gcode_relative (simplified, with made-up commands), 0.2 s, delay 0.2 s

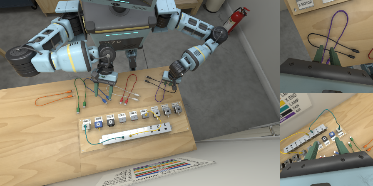R 453 -143 1141, 62 -25 -74, -36 -93 1, 56. L 367 267 926, 1 -1 -100, -43 -91 0, 23. Base. Camera 706 -73 1847, -31 14 -94, 19 98 9

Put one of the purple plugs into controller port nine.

T2 G91 G1 X-1.0 Y0.6 Z-21.3 A-0.1 B-0.1 C0.2 S22.5
